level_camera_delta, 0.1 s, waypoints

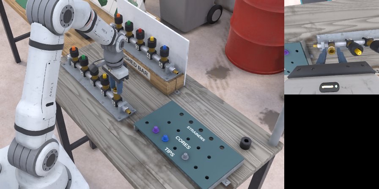R -108 938 1000, -1 100 0, -63 0 78, 34. Base. Camera 1048, 0 70 72, 100 1 0

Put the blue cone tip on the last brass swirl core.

R503487497500499500500 B501500500
